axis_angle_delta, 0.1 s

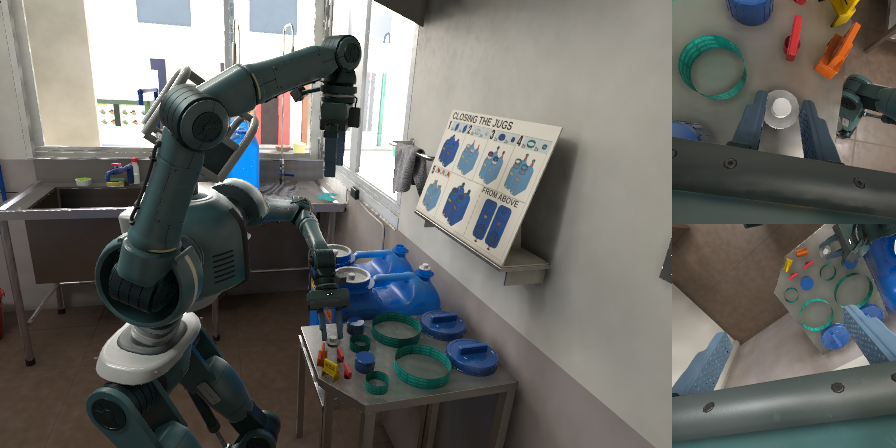R 352 -24 1316, 0 0 -100, 0 100 0, 110. L 351 125 828, 25 -58 -78, -92 -40 0, 32. Base. Camera 467 -880 1482, -12 94 -32, 99 14 6

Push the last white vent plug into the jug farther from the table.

right position: 0.0 0.0 0.0
left position: 0.1 -0.1 -0.3; rotation: 0.52 -0.18 0.83 0.1; gripper: 0.8
base: 0.0 0.0 0.0
